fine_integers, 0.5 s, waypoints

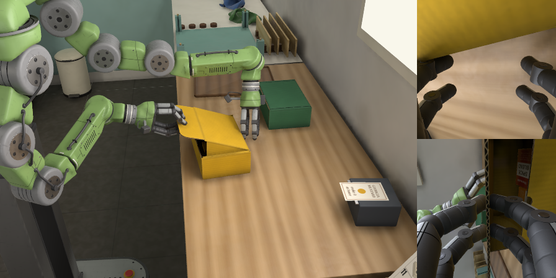R 420 78 1018, 95 14 -29, -29 -5 -96, 0, tips 18 -4 145, 18 8 146, -18 8 146, -18 -4 144. L 648 153 910, -4 -41 -91, 21 89 -41, 70, tips 18 43 147, 18 -43 146, -18 -43 146, -18 43 147. Base. Camera 483 -1092 1711, 1 84 -55, 100 -4 -3
42006,7782,101826,-15044,12935,-9635,0,1819,-426,14521,1842,790,14600,-1842,777,14577,-1842,-445,14447,64795,15256,91013,3387,30430,-6627,6993,1827,4325,14656,1842,-4267,14633,-1842,-4269,14623,-1842,4319,14679,0,0,0

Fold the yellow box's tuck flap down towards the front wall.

46259,8395,103152,-12938,11145,-10840,0,1820,1989,13039,1842,-2847,12124,-1842,-2853,12102,-1842,2747,12173,64672,15209,90953,3434,30446,-6630,7275,1826,4327,14699,1842,-4577,14642,-1842,-4245,14599,-1842,4376,14651,-4,-5,-2
